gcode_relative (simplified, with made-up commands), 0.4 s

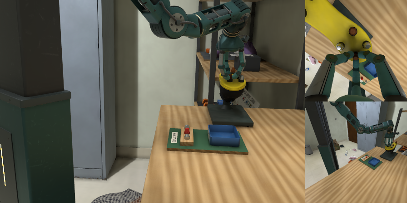R 618 -106 1006, 11 -2 -99, -63 -78 -5, 13, tips 0 -16 153, 12 7 152, -12 7 153. Base. Camera -434 -690 1207, 71 66 -25, 68 -73 1

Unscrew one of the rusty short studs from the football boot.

G91 G1 X0.2 Y0.6 Z0.8 A-4.3 B2.7 C44.3 S0.0
M100 (thumb) 0.0 3.0 -1.8
M100 (index) -3.9 -2.0 -2.2
M100 (middle) 3.4 -2.2 -2.1
